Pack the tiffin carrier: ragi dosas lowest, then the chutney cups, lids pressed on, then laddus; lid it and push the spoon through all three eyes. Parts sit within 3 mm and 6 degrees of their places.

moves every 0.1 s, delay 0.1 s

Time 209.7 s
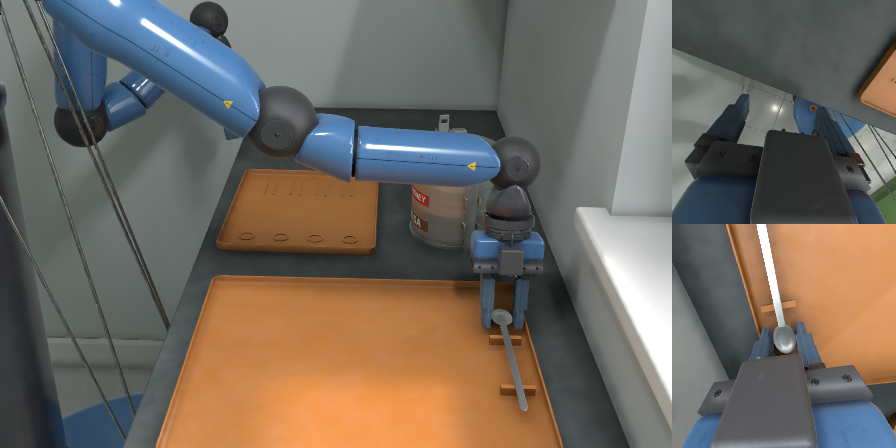C527 R562666497499598479400500505029e484595513 L448653665513599511513509401094e385631613

hold
hold
hold
R498493500
R495486499
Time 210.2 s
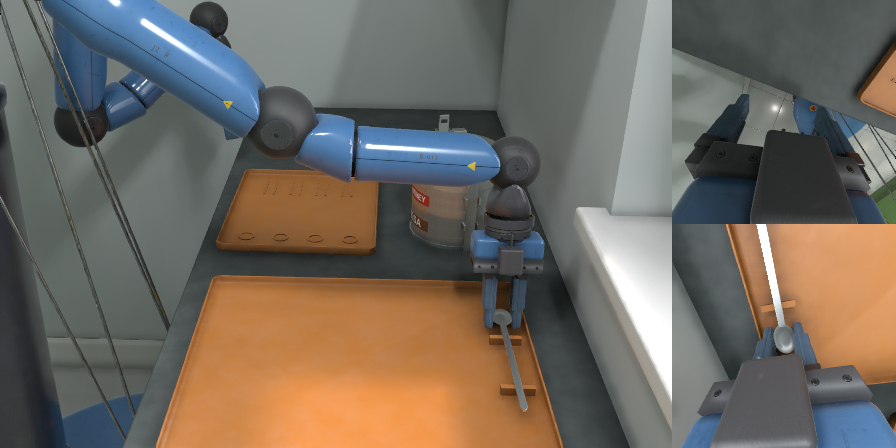C527 R562666497499598479400500505028e484595513 L448653665513599511513509401094e385631613

R484485497
R471486496
R464490495
R463495495
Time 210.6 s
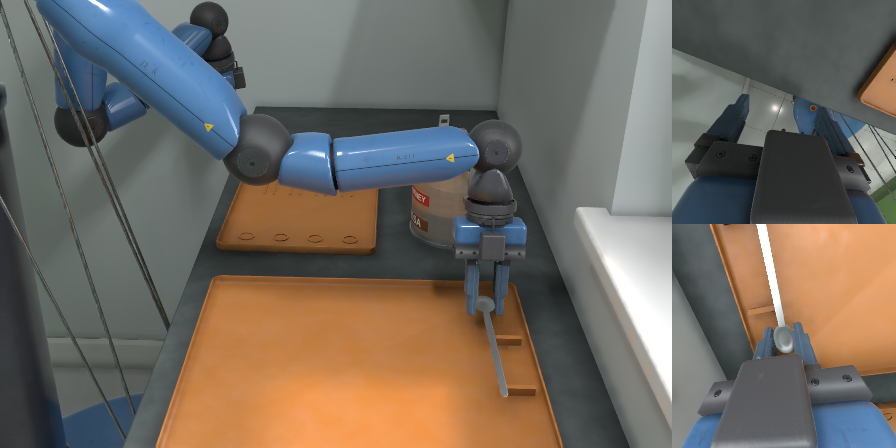C527 R553659496500598480400501504028e475605512 L448653665513599511513509401094e385631613

R471498496
R482499497
R491500499
hold
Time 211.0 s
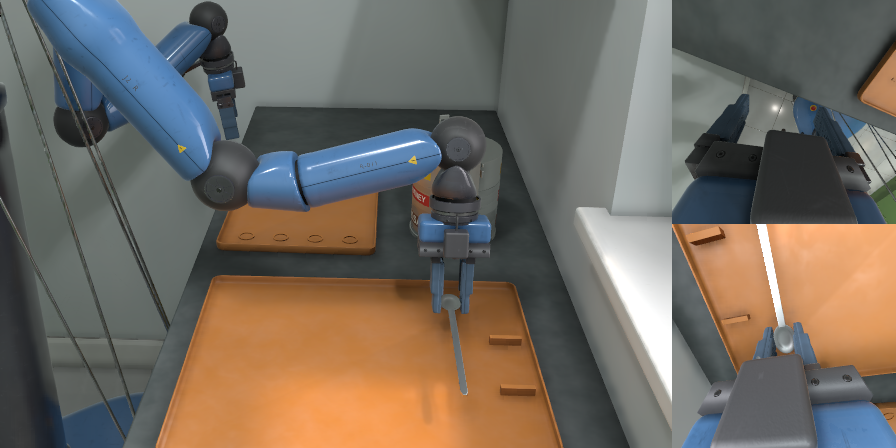C527 R542658495499598479400500505028e464614512 L448653665513598511513509401094e385631613

hold
hold
hold
B499494500
B497483500
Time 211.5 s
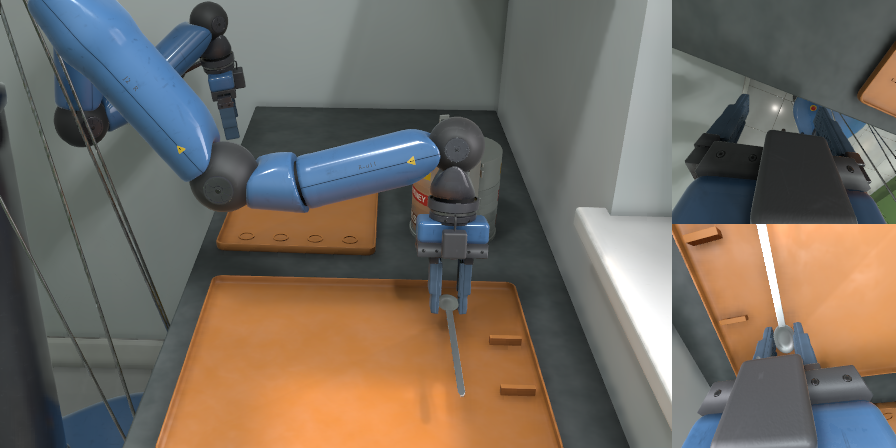C527 R542658495499598479400500505028e464615512 L448653665513599511513509401094e385631613

R500500498 L500499498 B494471500
B493464500
B493463499
R500500498500500500500 B495469499
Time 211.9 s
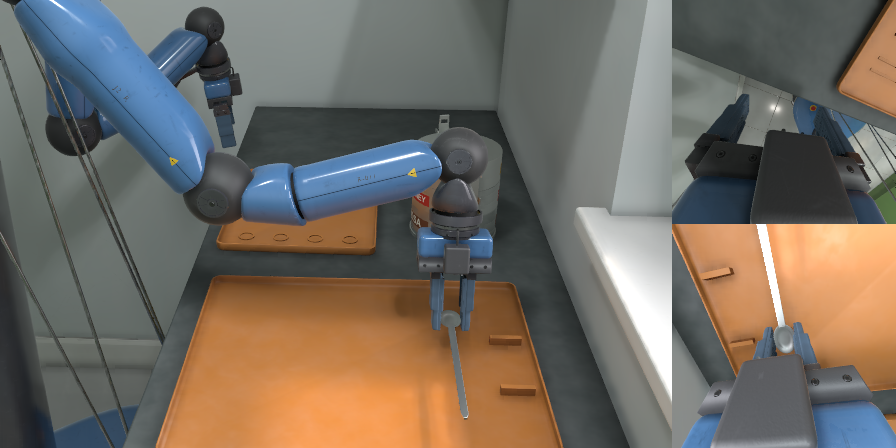C527 R541658482499598479400500505028e463615501 L447653651513599511513509401094e384631602

R500499502 B497481500
hold
R500498506
hold
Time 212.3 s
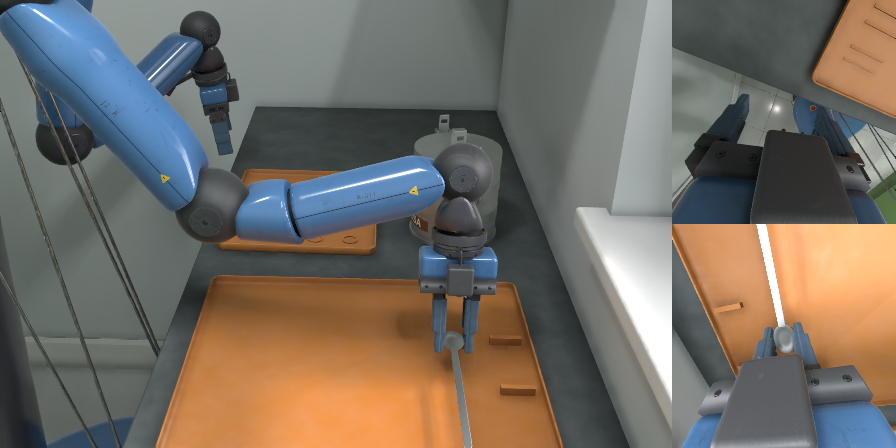C527 R541659473499598480400500505028e463615491 L447653643513598512513510401094e384631592

hold
hold
hold
hold
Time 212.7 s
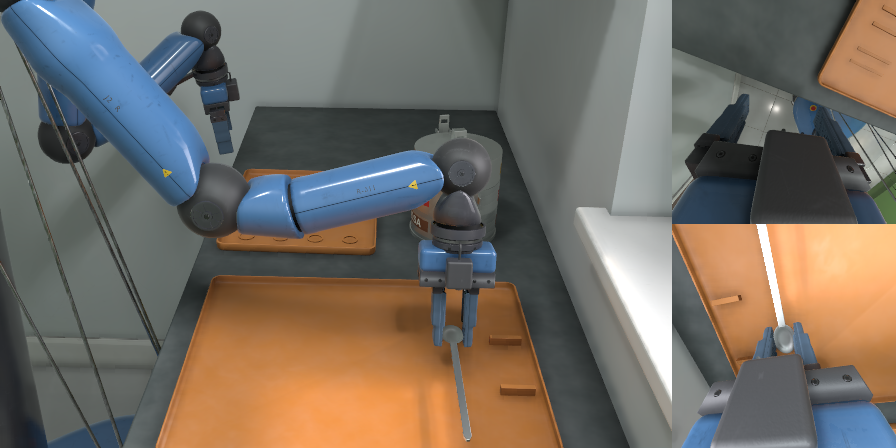C527 R541658475499598479400500505028e463615492 L447653645513599511513509401094e384631593

hold
hold
hold
R499498503500497500500 L507497494500502499500
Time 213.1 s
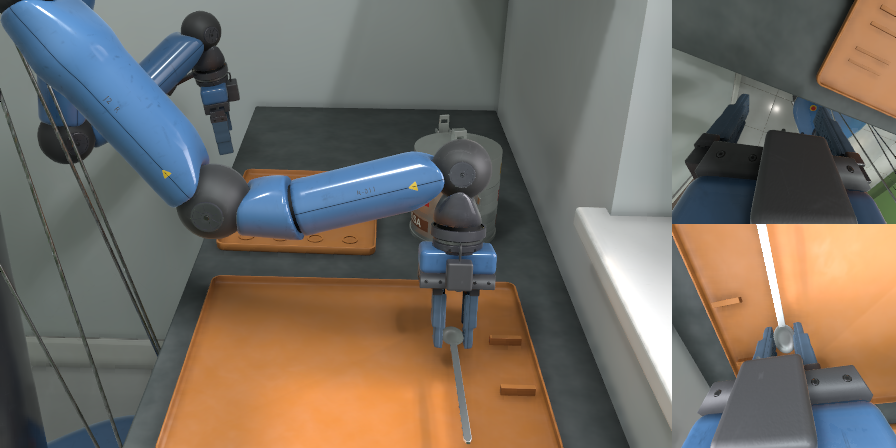C527 R541658475499598479400500505028e463615492 L447653645513599511513509401094e384631593

R497496508500493500500 L515493487500504497500
R495494514500487500500 L526488478500508495500
R494492518500483500500 L535485470499511493500
R493491521500482500500 L538484466498512492500
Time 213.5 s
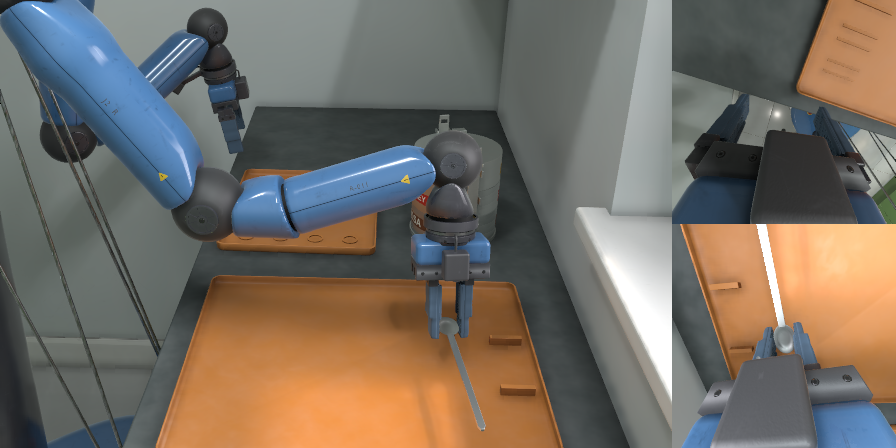C527 R539656479502598479401500490028e461616493 L456649637520598510505509400094e384631595

R493490521500482500500 L539483465498512492500
R493490521500481500500 L540482464498512492500
R493491520500481501500 L540482464497512493500
R492491521500482501500 L540483463497513493500
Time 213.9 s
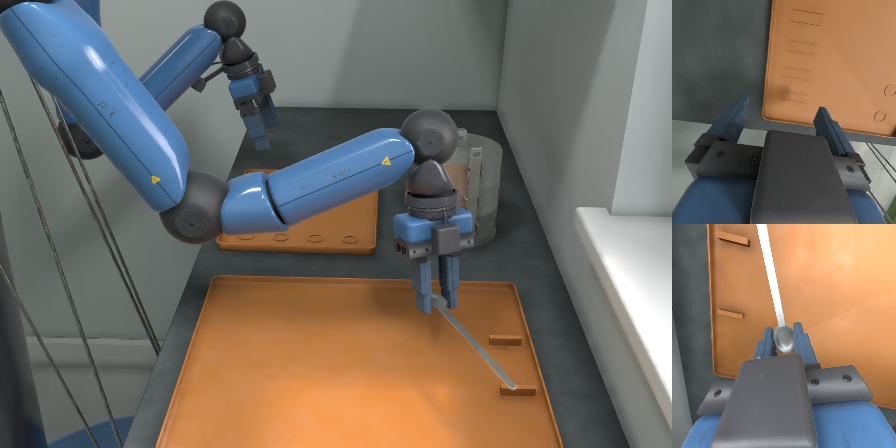C527 R536652489508598481408500462028e456619497 L473642621531595502487507401094e390632600

R492491521500482500500 L540483464497513492500
R492491521500481500500 L540482464496513492500
R492491520500482500500 L539482463496513493500
R493490521500482499500 L539482463496513493500
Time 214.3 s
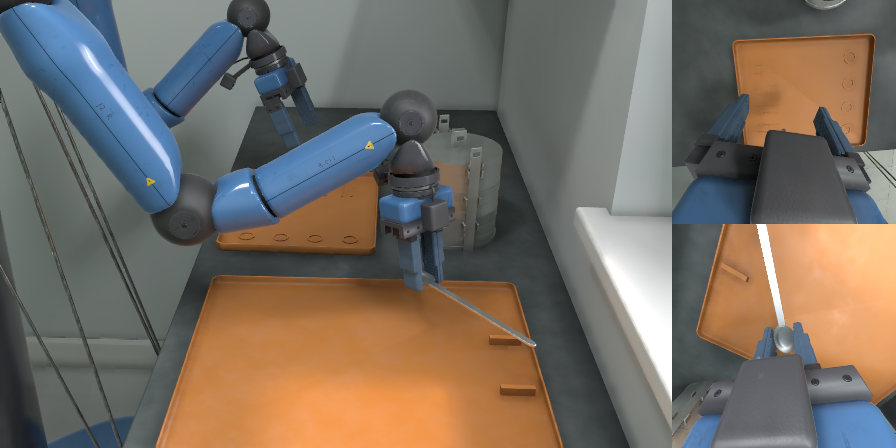C527 R533648498513598484422500437028e452621500 L490634605541591491469504405094e403632603

R493490521500481499500 L539482463495512493500
R493491521500481499500 L539482463495512493500
R493491521500482498500 L539482463495513493500
R493491521500482498500 L539482463495513494500
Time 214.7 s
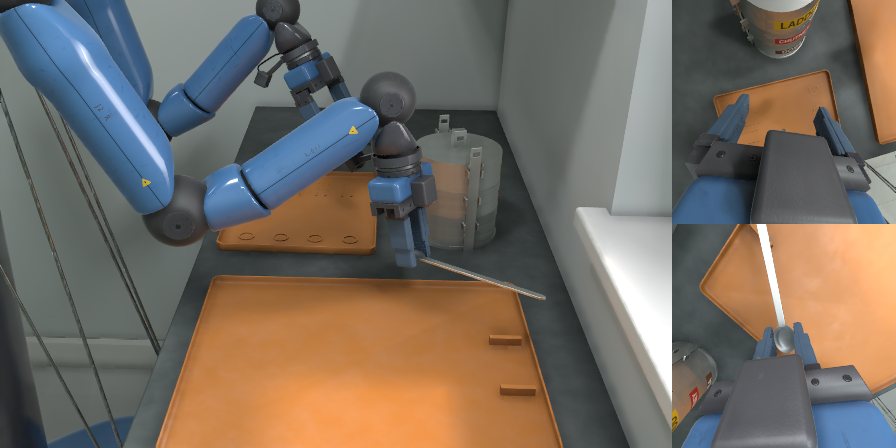C527 R530644507519597488443501418028e449623502 L507627588546585477452502412094e418630602

R493491521500482498500 L538482463494513494500
R493491521500482497500 L535483465494512494500
R493490522500482497500 L532484469495511495500
R492490522500482497500 L524488477496508496500
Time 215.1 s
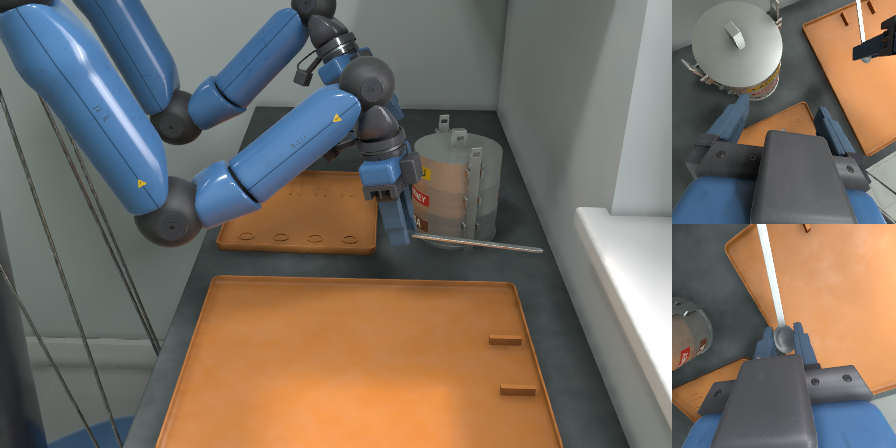C527 R527640517526597494468503405028e445624504 L523619572547579461436500423094e432625600

R493490521500481497500 L515492486498505497500
R497490515500481498500 L507496494499502499500
R503490509499482498500
R510491501498482499500
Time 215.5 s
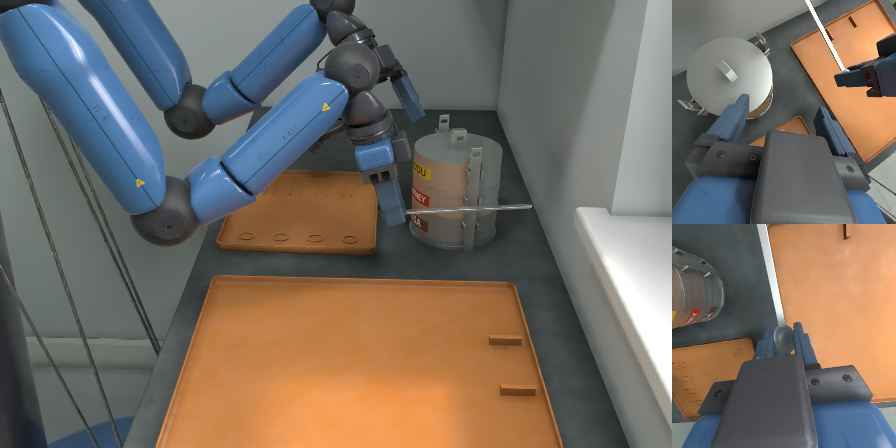C527 R525636525530595502497503400028e444625505 L529617567547577456432500427094e439621598

R516491494498482499500
R519491490498482499500
R518492490498483499500
R511494494499490499500
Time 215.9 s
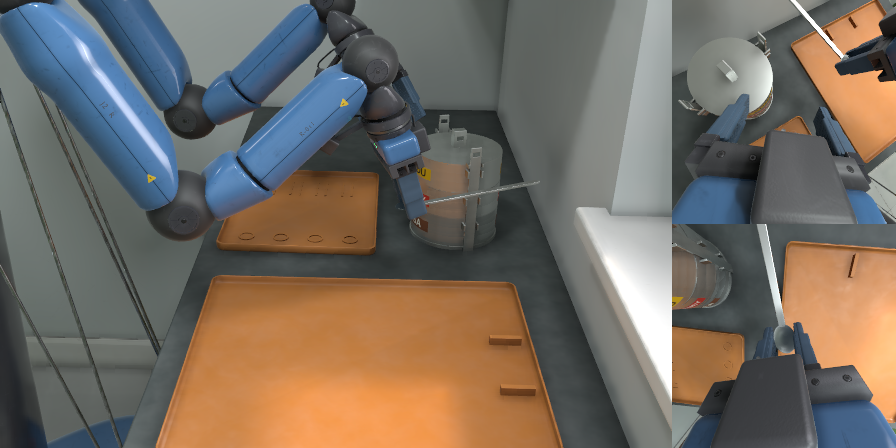C527 R532632522530595507525499403028e450622505 L529617567547577456432500427094e439621598

hold
hold
R499499501500500500500
R501499500500498500500
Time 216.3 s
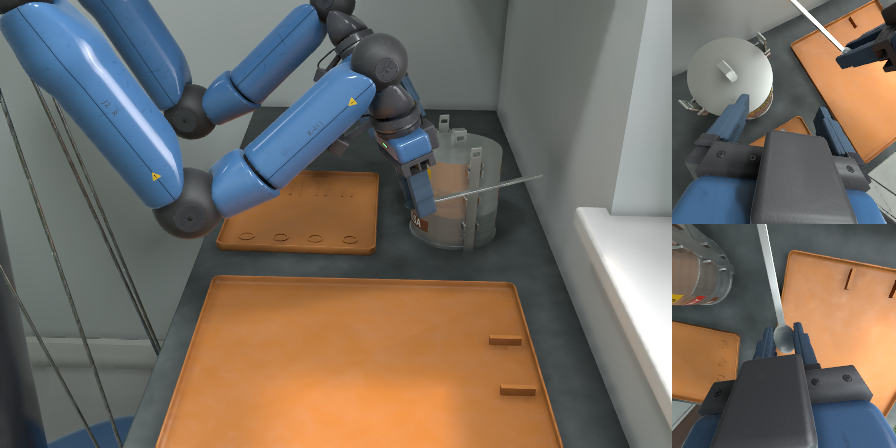C527 R534631521530595508530499405028e452621504 L529617567547577456432500427094e439621598

R509496496499492500500
R516493491498485499500
R519491490498482499500
R519490490498482499500
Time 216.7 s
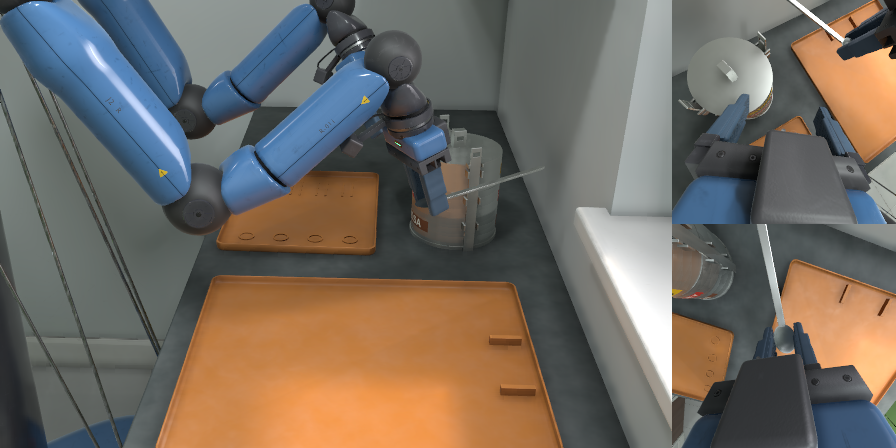C527 R539629519528595511545497411028e456619503 L529617567547577456432500427094e439621598

R519490490497482498500
R519490490497481498500
R518490490498481499500
R518491490498482500500
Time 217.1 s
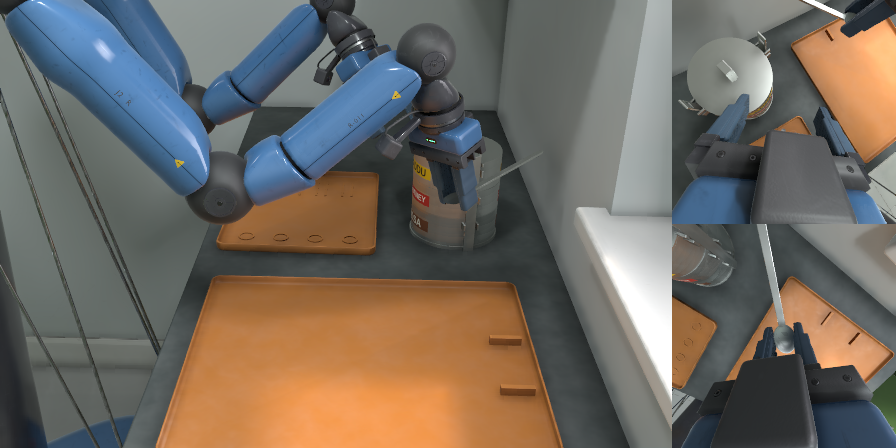C527 R547625514526595515569493428028e464614500 L529617567547577456432500427094e439621598

R518491490497482499500
R518490490497482499500
R518490490498482500500
R518491490498482501500
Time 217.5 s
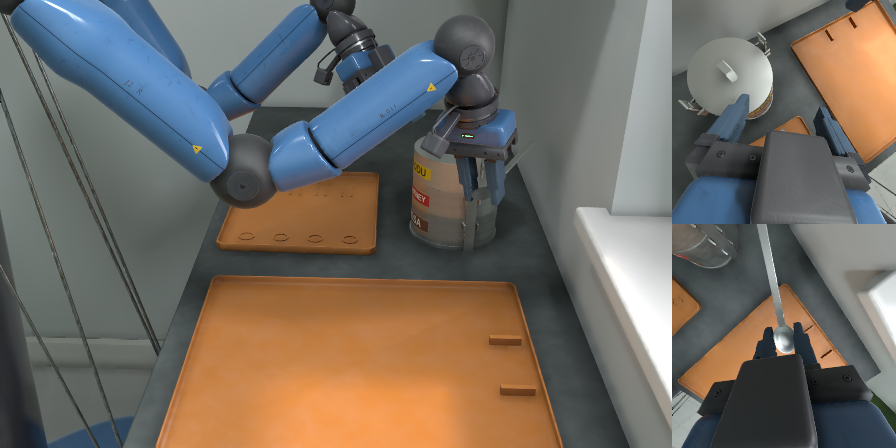C527 R555621510521596518586490450028e473606498 L529617567547577456432500427094e439621598

R518491490498482502500
R517491490498482502500
R517490490498482503500
R516491491499482504500
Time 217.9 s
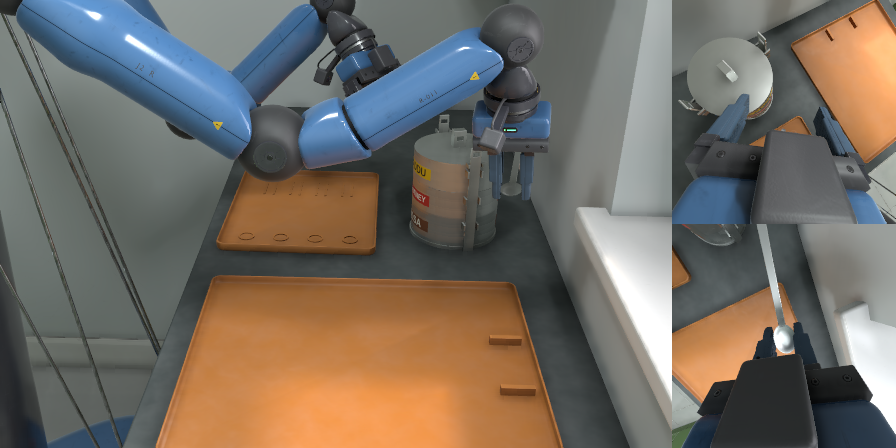C527 R563618505512597520597493477028e482595495 L529617567547577456432500427094e439621598

R515494492499482504500
R513500493499482504500
R507513499500483503500
R502525505500485501500
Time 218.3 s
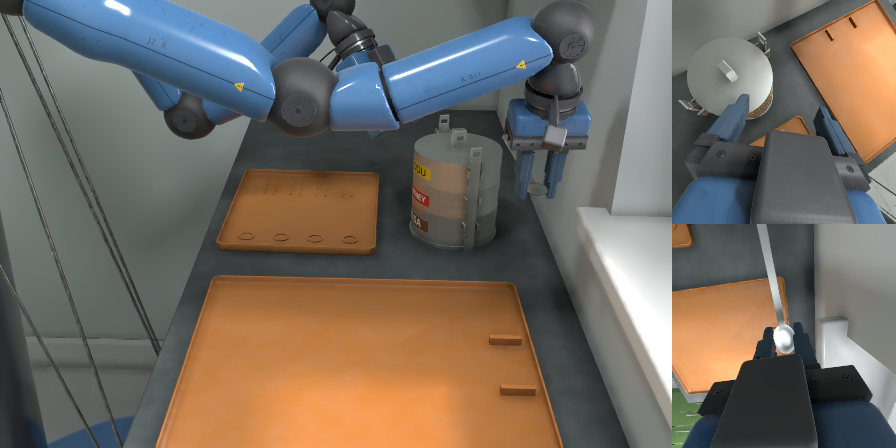C527 R570617502500598521600499505028e491580493 L529617567547577456432500427094e439621598

R499524507500489500500
R498516505500493500500
R499508503
R499502501500499500500
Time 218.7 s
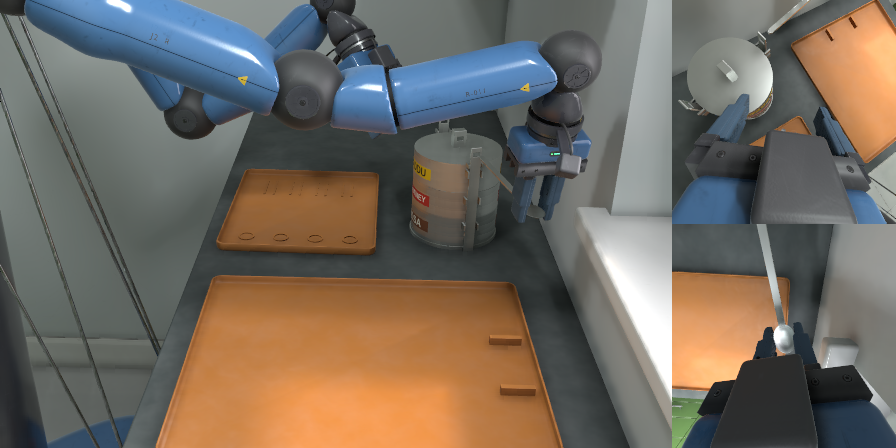C527 R569626504496598521598500519028e492578494 L529617567547577456432500427094e439621598

hold
hold
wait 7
R499499503
R498498507
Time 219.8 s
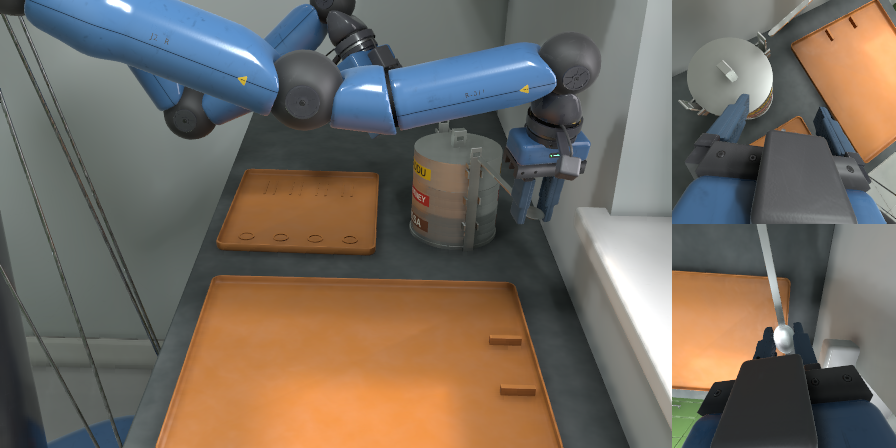C527 R569626504496598520598500520028e492578494 L529617567547577456432500427094e439621598

R497498509
R497499510
R498500510
R498500508
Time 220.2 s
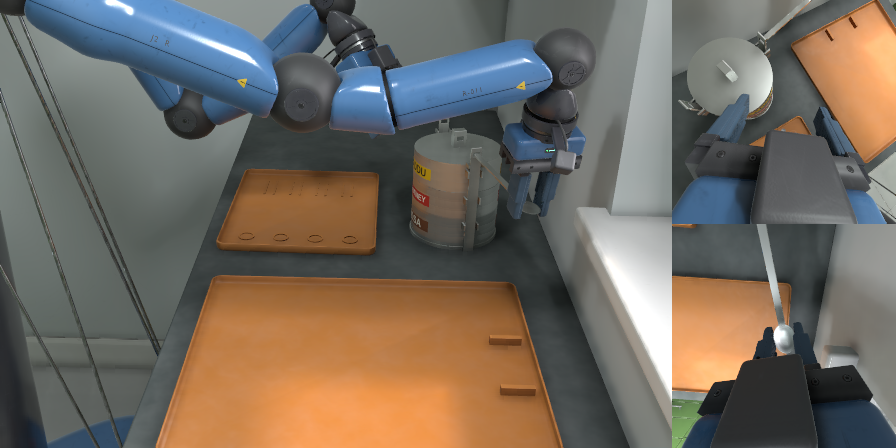C527 R568626508496598520598500520028e492579496 L529617567547577456432500427094e439621598

R499499504
hold
hold
hold
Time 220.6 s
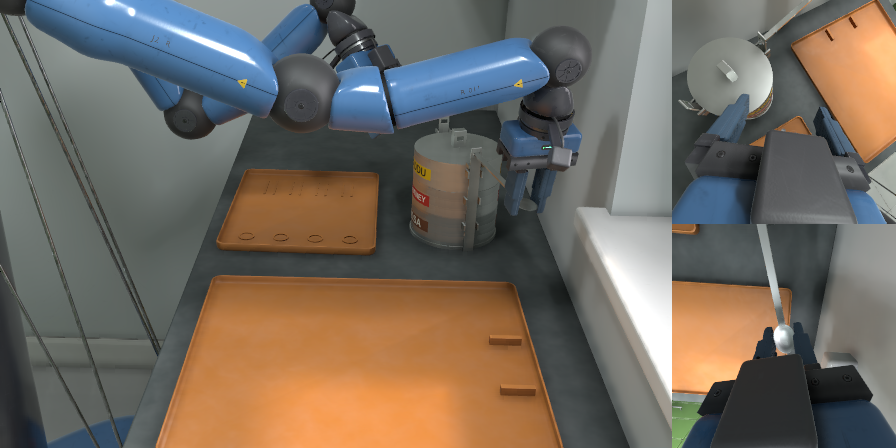C527 R568626510496598520598500520028e491580497 L529617567547577456432500427094e439621598

R498500506
R497500513
R495499518
R495499520
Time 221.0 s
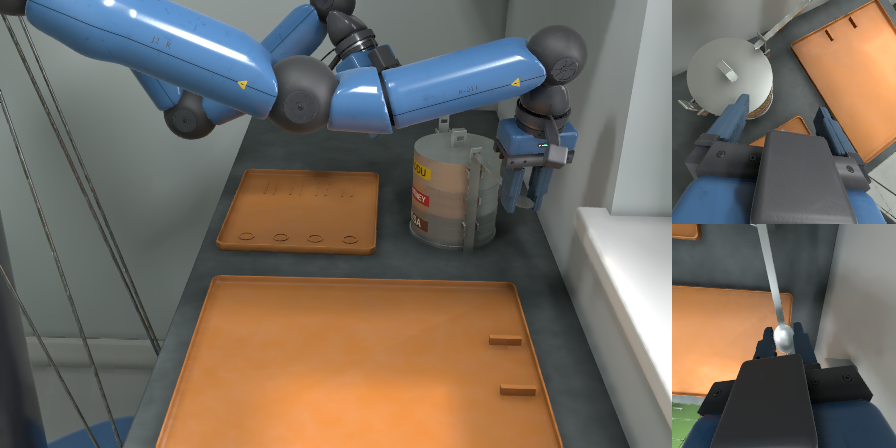C527 R567626514496598520598500520028e491581498 L529617567547577456432500427094e439621598

R495499520
R496499519
R496500515
R497500512
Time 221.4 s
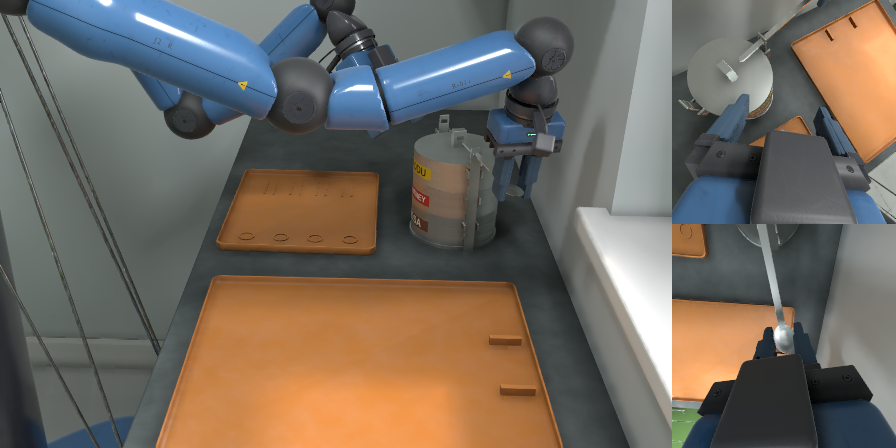C527 R566626522496598520598500520028e490582503 L529617567547577456432500427094e439621598

R497499511
R497499510
R498499509
R498499507
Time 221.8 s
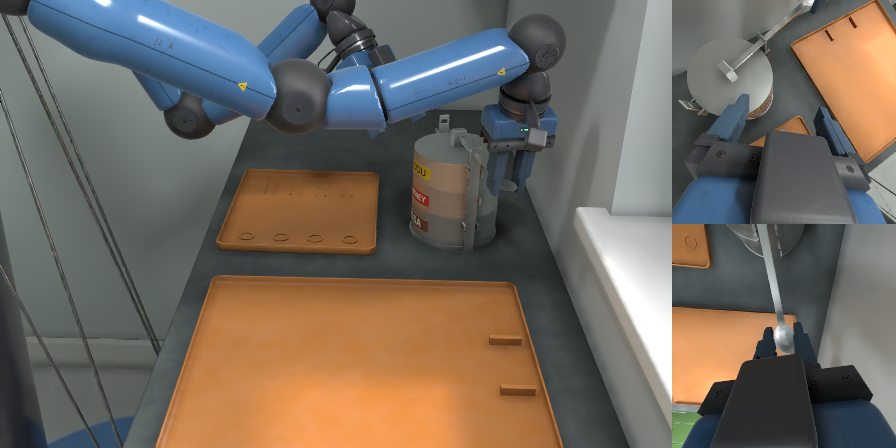C527 R564626527496598520598500520028e489584505 L529617567547577456432500427094e439621598

R499499504
hold
hold
hold
R498500507
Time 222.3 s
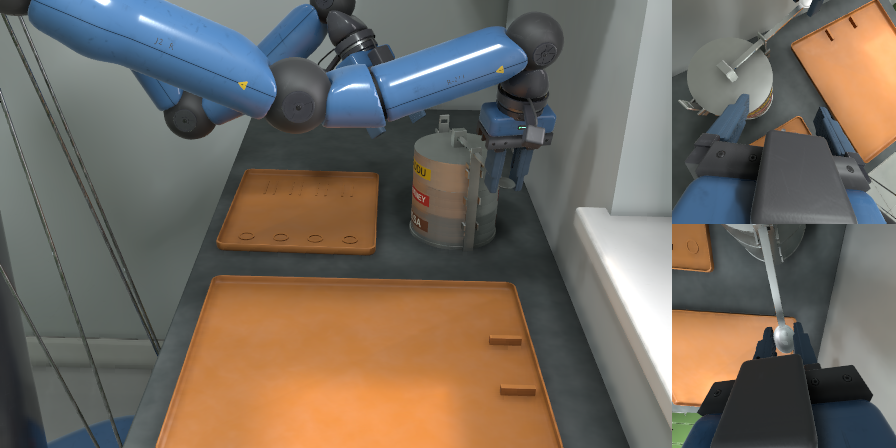C527 R564626529495598520598500520028e489584506 L529617567547577456432500427094e439621598

R496500516
R494499522
R494499525
R494500525
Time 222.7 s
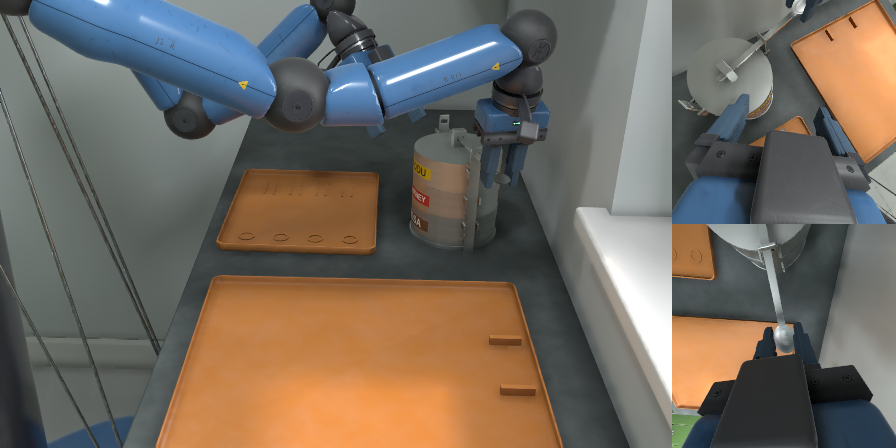C527 R563626534496598520598500520028e488584509 L529617567547577456432500427094e439621598

R495500522
R496499517
R496499513
R497499511
